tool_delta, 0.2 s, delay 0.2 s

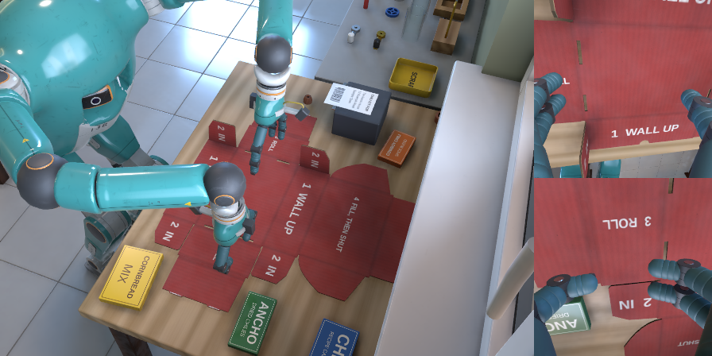R -62 956 587, 3 100 7, 37 -8 92, 44, tips 0 -31 129, 12 29 131, -12 30 131. L -1 915 818, -6 99 -15, -36 -16 -92, 116, tips 0 67 146, 12 -66 146, -12 -66 147. Base. Camera 1000, 0 78 63, 100 0 0

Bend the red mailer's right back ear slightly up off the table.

R466494507498500500500t500500500i500501500m500500500 L520505525508500500501t500500500i500500500m500500500 B500500500
